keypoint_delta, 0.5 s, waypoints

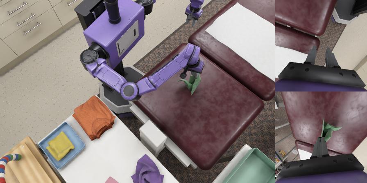R 281 1007 532, 31 95 -4, -84 29 45, 2. L 313 1082 958, 0 100 0, -80 0 60, 32. Base. Camera 2024, -3 92 40, 100 4 0

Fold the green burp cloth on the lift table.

R520408491536482504544486492 L499501500 B500500501
